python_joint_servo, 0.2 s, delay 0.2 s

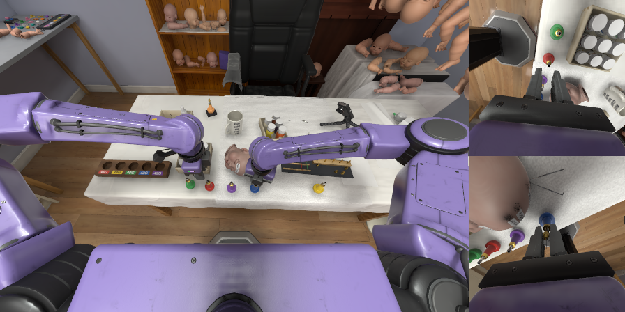R joints 97 39 70 127 -69 -89 -47, 355 -87 84, 0 0 -100, -33 -94 0, 16. L joints 125 42 58 131 -51 -81 12, 355 116 164, 0 0 -100, 100 0 0, 22. Torso joints 701. Base. Head 0 58. Camera 119 0 652, 53 0 -85, 0 -100 0
right.servo_j([1.697, 0.677, 1.219, 2.215, -1.205, -1.545, -0.819])
right.gripper.move(0.016)
left.servo_j([2.190, 0.725, 1.009, 2.293, -0.888, -1.412, 0.214])
left.gripper.move(0.022)
torso.move(0.701)
base.move(0.000, 0.000, 0.000)
head.move(-0.001, 1.013)

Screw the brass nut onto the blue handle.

right.servo_j([1.684, 0.696, 1.225, 2.224, -1.214, -1.554, -1.021])
head.move(-0.002, 1.011)
